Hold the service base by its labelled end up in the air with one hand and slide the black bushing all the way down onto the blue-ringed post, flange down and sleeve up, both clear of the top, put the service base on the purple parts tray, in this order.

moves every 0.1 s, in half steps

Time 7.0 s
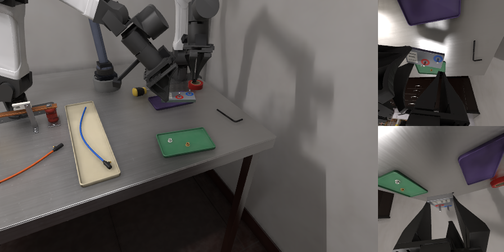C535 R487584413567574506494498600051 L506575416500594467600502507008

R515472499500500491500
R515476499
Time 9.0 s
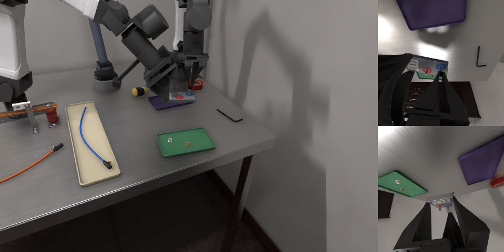C535 R487585413567574506493499600051 L503581417500595469600502508008

R515476495497498490500 L497506499503496501500
L499512498504496500500
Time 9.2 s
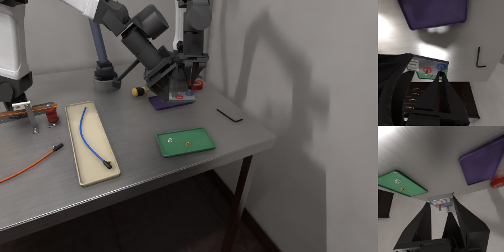C535 R487585413567574506493499600051 L503581417500595470600503509008

L499516498504498500500
L499514498504500500500
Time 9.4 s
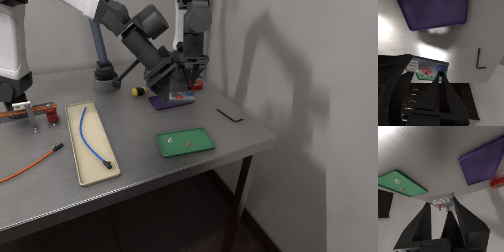C535 R487585413567574506493499600051 L503582417500596471600503509008

L499514498504500500500
L500516500506500499500
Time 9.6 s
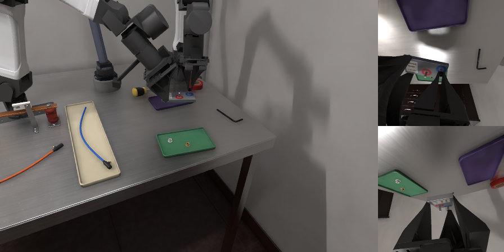C535 R487585413567574506493499600051 L503583417500596472600503509008

L500512500504500500500
hold
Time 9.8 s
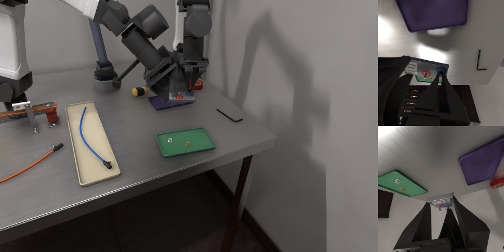C535 R487585413567574506493499600051 L503583417500596473599503510008

hold
hold
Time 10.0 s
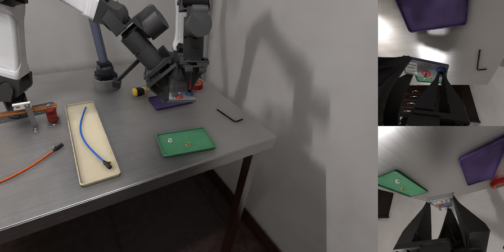C535 R487585413567574506493499600051 L503583417500596473599503510008

hold
hold
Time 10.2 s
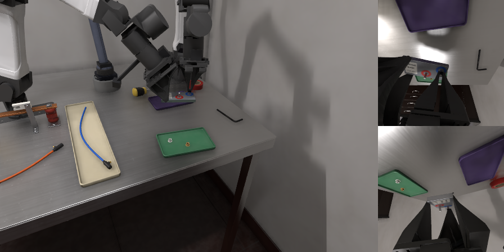C535 R487585413567574506493499600051 L503583417500596473599503510008

hold
L502504499497500499500
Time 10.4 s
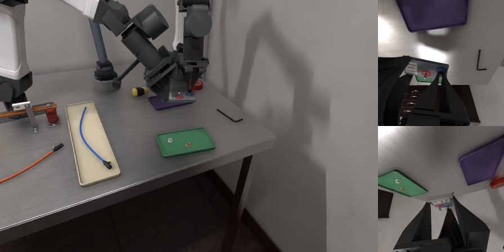C535 R487585413567574506493499600051 L503583417500596473599503510008

L502506499493500499500
L500512500496500500500
